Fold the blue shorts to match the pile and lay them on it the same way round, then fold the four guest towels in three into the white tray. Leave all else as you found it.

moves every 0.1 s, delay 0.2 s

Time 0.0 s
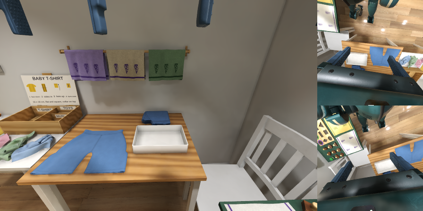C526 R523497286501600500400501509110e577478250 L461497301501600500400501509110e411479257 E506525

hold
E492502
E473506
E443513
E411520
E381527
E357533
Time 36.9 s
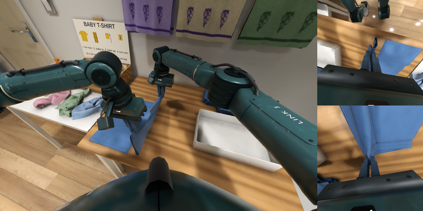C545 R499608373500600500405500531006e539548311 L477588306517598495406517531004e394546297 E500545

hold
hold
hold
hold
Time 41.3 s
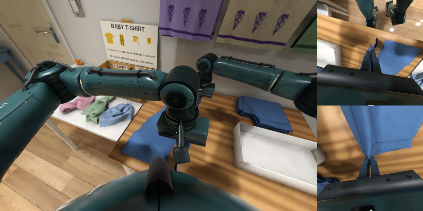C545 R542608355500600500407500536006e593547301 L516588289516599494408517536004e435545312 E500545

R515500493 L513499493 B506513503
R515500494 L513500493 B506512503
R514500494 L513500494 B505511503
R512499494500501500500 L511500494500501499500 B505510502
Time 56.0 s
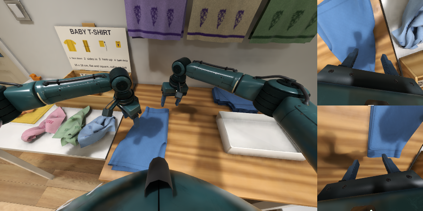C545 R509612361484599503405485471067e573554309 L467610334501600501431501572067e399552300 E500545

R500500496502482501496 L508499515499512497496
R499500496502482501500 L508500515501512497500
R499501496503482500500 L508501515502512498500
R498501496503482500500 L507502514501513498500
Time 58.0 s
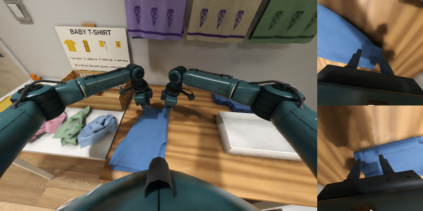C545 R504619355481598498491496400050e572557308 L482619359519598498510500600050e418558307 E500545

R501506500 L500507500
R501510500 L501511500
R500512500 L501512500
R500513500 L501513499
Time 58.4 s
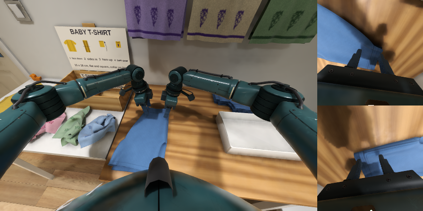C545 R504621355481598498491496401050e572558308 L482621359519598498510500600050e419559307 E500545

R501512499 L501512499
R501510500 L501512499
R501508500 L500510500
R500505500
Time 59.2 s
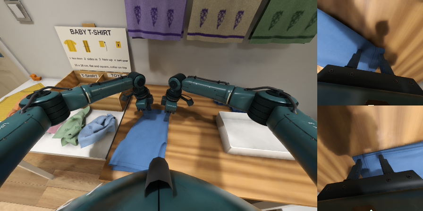C545 R505627355480598498491497401050e571562307 L483628359519598498510500600050e420562306 E500545

hold
L500503499
hold
hold
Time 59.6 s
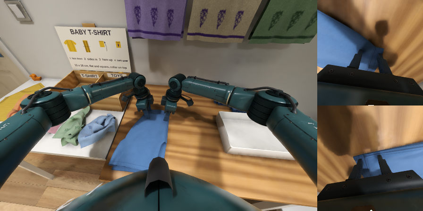C545 R505627355480598499491497400043e571562307 L483629359519598499510499600043e420562306 E500545

R501502499500500500496 L500503499499500500496
hold
hold
hold
R500502499499500500494 L500503499499500500494
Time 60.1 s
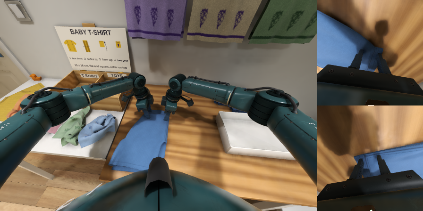C545 R505627355480598499491497400040e572562307 L483629359519598499510500600040e420563306 E500545

hold
hold
hold
R500501500499500499496 L500503499500500500495
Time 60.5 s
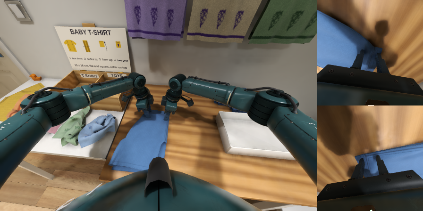C545 R505627355480598499491497400034e572562307 L483629359519598498510500600034e420563306 E500545

hold
R500502499 L499503499
hold
R500501499500500500494 L499503499499500501495
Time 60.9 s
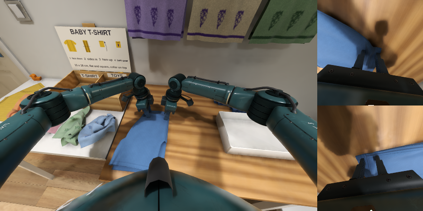C545 R505627355481598499490497401030e571562307 L483629359519598499510499600030e420563306 E500545

hold
hold
hold
R500502500500500500495 L500503499499500500494
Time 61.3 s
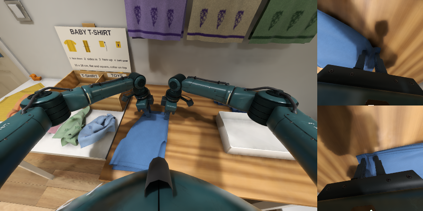C545 R505627355481598499491497400025e571562307 L483629359519598499510500600025e420562306 E500545

hold
hold
L499503499
R500501500499500500494 L499503499500500500494
hold
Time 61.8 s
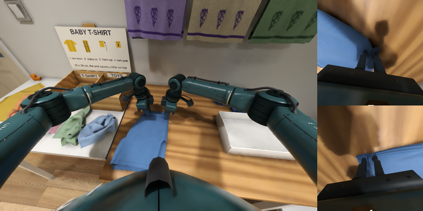C545 R505627355481598499490497400021e571562307 L483629359519598498510500600020e420563306 E500545

L499503499
hold
R500502500500500500492 L499503499499500500492
R500502500500500500492 L499503499499500500492
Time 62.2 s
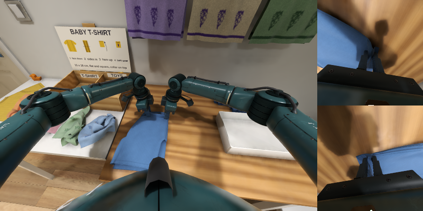C545 R505627355481598498491497401015e571562307 L483628358519598499510499600015e420563306 E500545

R500502500500500500495
R500502500500500500495
R501502500
hold
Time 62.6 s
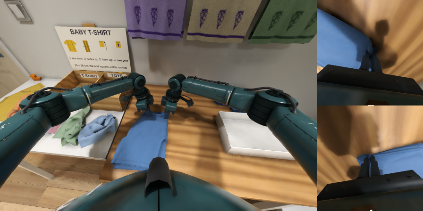C545 R504627355481598499491497400003e571562307 L483628358520598498510500600008e420563306 E500545

hold
hold
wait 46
R501491499503500500500e507491501 L499492498502500500500
R501480497506500499500 L499481496505500500500
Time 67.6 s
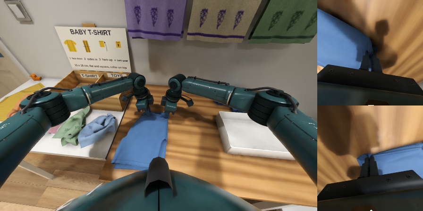C545 R504627354480598499491497400003e572562307 L483628358520598498510500600008e420563306 E500545

R500472496508500499500 L498473496507500500500e482484499
R500472496508500499500 L498471496506500500500
R500471497508500499500 L499470497506500500500
R500471497508500499500 L500470496506500499500
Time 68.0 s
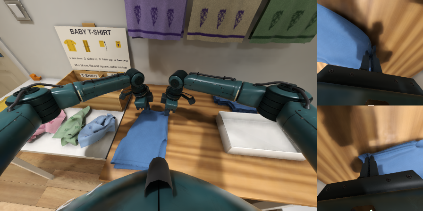C545 R504617353481598509490507401003e577556307 L483619357520598506510492599007e413557306 E500545

R500469497509500499500 L499469496508500499500
R500468497510500499500 L499469496510500499500
R500468496510500499500 L499467496511500499500
R500468496510500499500 L499467496510500499500
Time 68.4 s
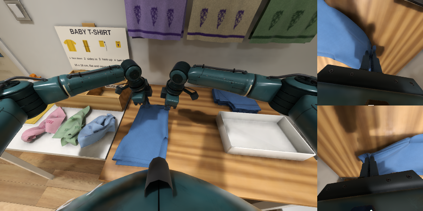C545 R504605351482596521491520402003e581549306 L482606355521596518510480598007e407552304 E500545

R500467496510500498500e506480499 L499466496510500499500e488483496
R500467496510501498500 L499467495510500499500e489483496
R500466496511500499500 L499467496510500499500e491486496
R500465497511500499500 L499466497510500499500e491486496
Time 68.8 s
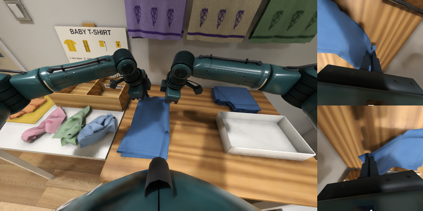C545 R504591349484592536491534407003e584542306 L482592353522592532509465593007e402545302 E500545

R500466499510500499500 L500466499511500499500
R500467500510500498500 L500467500511500499500
R500465503511500498500 L500466502511500499500
R501467503511500499500 L500467503511500499500
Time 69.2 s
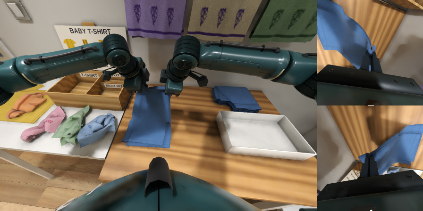C545 R504576349485586549491549413003e585534305 L482576352524586546508451587007e399539301 E500545

R501467505512500499500e502481497 L500466505512500499500
R501467506512500499500 L501467506512500499500
R501466507512500498500 L500467507512500499500
R501467508512500498500 L500467508512500499500
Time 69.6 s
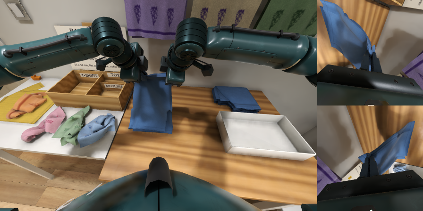C545 R504562351487576563492563423003e585528304 L482563354525576560508437577007e398535300 E500545

R501467509512500499500 L501466509512500499500
R501467510512501499500 L501467510512500499500
R502467512512501499500 L501467511512500499500
R501468512511500499500 L501469512511500498500
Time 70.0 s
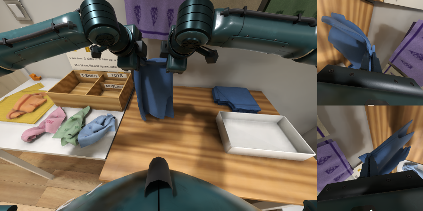C545 R505549354488565575493575434003e585523303 L483549358526565572507425566007e397531299 E500545

R501480507507500499500 L501481508507500499500
hold
L500499500
hold
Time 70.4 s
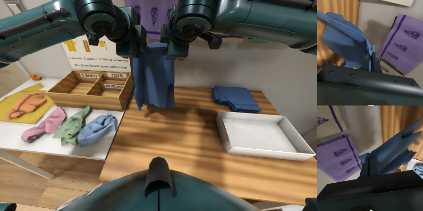C545 R505540357489556582494582443003e585520302 L483541361527557578506418557007e398529299 E500545

hold
hold
hold
hold
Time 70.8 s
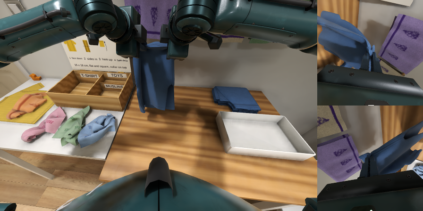C545 R505540357489556582494582443003e585520302 L483541361527557578506418557007e398529299 E500545

hold
hold
hold
hold
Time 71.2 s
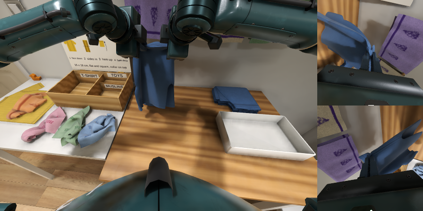C545 R505540357489556582494582443003e585520302 L483541361527557578506418557007e398529299 E500545

hold
hold
hold
hold
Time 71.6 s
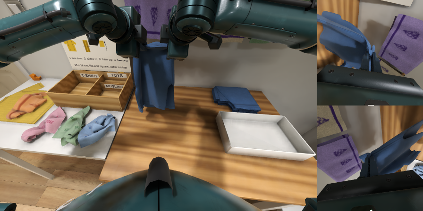C545 R505540357489556582494582443003e585520302 L483541361527557578506418557007e398529299 E500545

hold
hold
hold
hold
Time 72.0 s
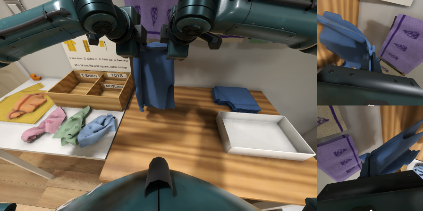C545 R505540357489556582494582443003e585520302 L483541361527557578506418557007e398529299 E500545

hold
hold
hold
hold
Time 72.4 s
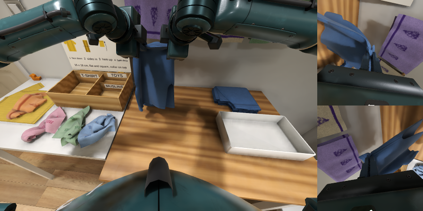C545 R505540357489556582494582443003e585520302 L483541361527557578506418557007e398529299 E500545

hold
hold
hold
hold
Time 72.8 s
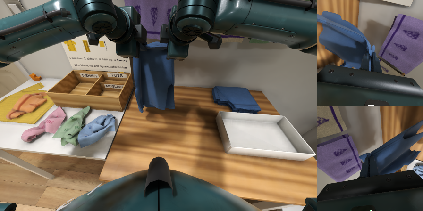C545 R505540357489556582494582443003e585520302 L483541361527557578506418557007e398529299 E500545

hold
hold
hold
hold
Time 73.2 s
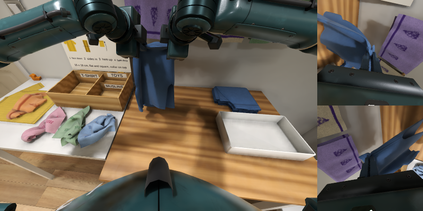C545 R505540357489556582494582443003e585520302 L483541361527557578506418557007e398529299 E500545

hold
hold
hold
hold
hold
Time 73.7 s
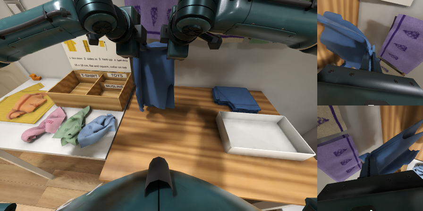C545 R505540357489556582494582443003e585520302 L483541361527557578506418557007e398529299 E500545

hold
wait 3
R493501508501499500500 L492501506501499500500
R486502516502497500500 L485502514502498500500
R479504523503496499500 L478503521503497500500e489502493
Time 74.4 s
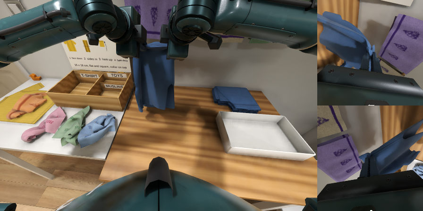C545 R505540357489556582494582443003e584520303 L483541361527557578506418557007e397529299 E500545

R476504526504496500500 L475503524504496500500
R474503527504496500500e479502508 L474503524504495500500
R474503527504496500500 L474503523504495500500
R477503524504496500500 L477503520503496500500
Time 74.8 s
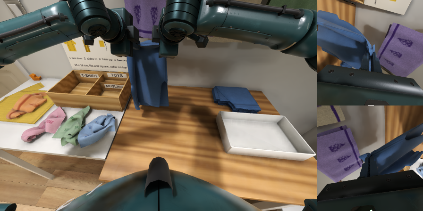C545 R496541367484553583497584446003e576522306 L474542370523553582503416554007e393531296 E500545

R482503519503497500500 L481502517503497500500
R490501511 L489501510
hold
hold
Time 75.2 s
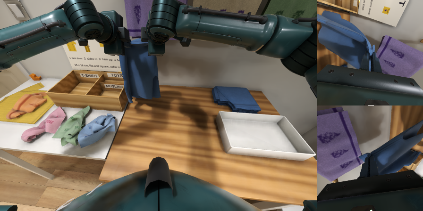C545 R487542376481549585500587450003e569523309 L465543378519549585500414550007e391533294 E500545

R501499500
hold
hold
R500500500
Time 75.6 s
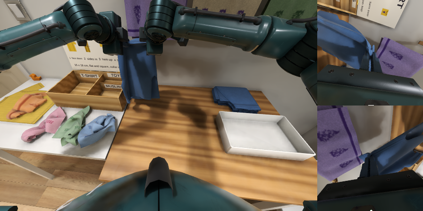C545 R487542377481549585500587450003e569523309 L464544378519549585500413550007e390533294 E500545

hold
hold
B500497500
B500493499
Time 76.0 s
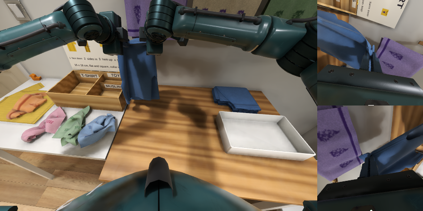C545 R487542377481549585500587450003e569523309 L464544378519549585500413550007e390533294 E500545

B500488498
B499483497
B499478497
B499474496
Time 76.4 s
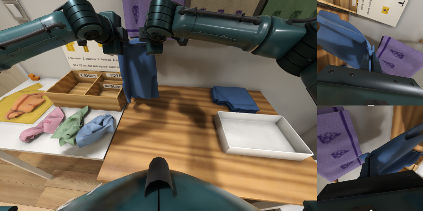C545 R487543377481549585500587450003e570524308 L465544378519549585500413550007e392533294 E500545

B499471495
B499468495
B499465495
B499462494
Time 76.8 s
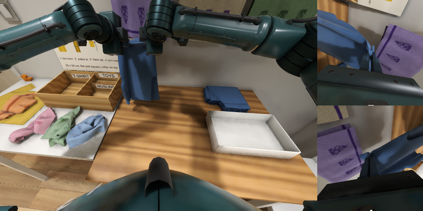C545 R487543377481549585500587450003e571524308 L464544378519549585500413550007e392533294 E500545

B499462494
B498462494
B498461494
B499462494
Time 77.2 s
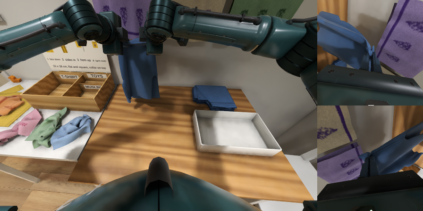C545 R487542377481549585500587450003e571524308 L465543378519549585500413550007e393533294 E500545

B499464494
B499466494
B499468495
B499471496
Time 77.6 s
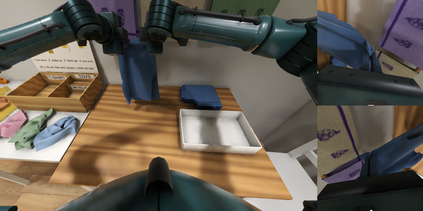C545 R487543377481549585500587450003e571524308 L464544378519549585500414550007e392533294 E500545

B499475496
B499479497
B499484497
B500488498
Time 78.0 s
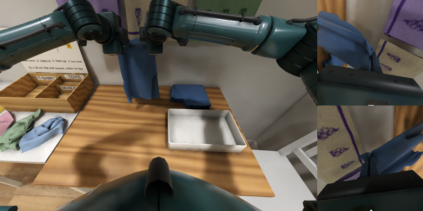C545 R487542377480549585500587450003e568524309 L464543378519549585500413550007e390533294 E500545

B500493499
hold
hold
B500499500
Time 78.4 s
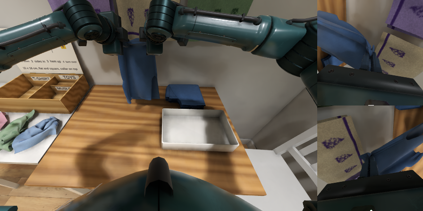C545 R487543377480549585500587450003e569524309 L464544378519549585500413550007e390533294 E500545

B500497499
B500496499
B500495499
B500495499
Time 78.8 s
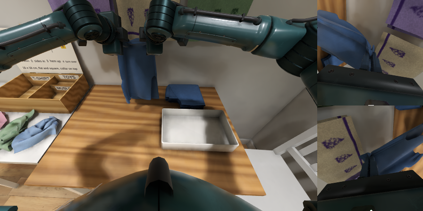C545 R487543377481549585500587450003e569524309 L464544378519549585500413550007e391533294 E500545

B500494499
B500493499
B499492499
B499492499
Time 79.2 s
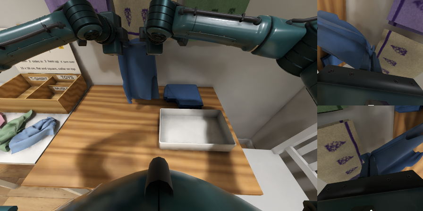C545 R487542377481549585500587450003e569523309 L464544378519549585500413550007e391533294 E500545

B500491499
B500491499
B500490498
B499490498
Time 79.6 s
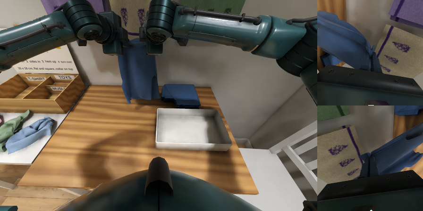C545 R487542377481549585500587450003e569524309 L465543378519549585500413550007e391533295 E500545

B500489498
B500489498
B500489498
B499489498
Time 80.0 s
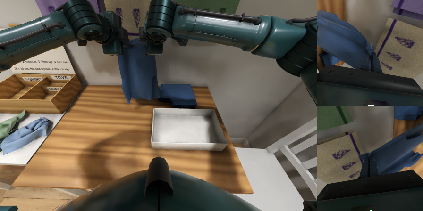C545 R487542377481549585500587450003e570524309 L465543378519549585500413550007e391533295 E500545

B499489499
B500489499
B500489498
B500489498
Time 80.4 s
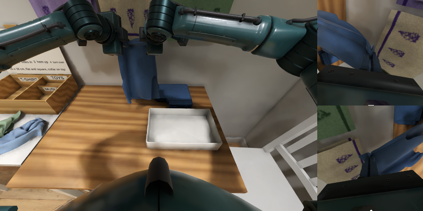C545 R487542377481549585500587450003e569524309 L464543378519549585500413550007e391533295 E500545

B499489498
B500490499
B500491499
B500491499
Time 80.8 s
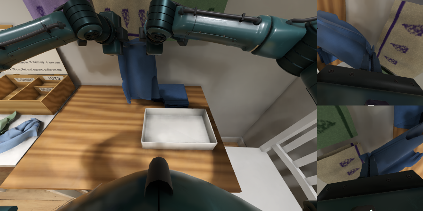C545 R487542377481549585500587450003e569524309 L465543378519549585500413550007e391533294 E500545

B499491498
B499492498
B500493499
B500494499
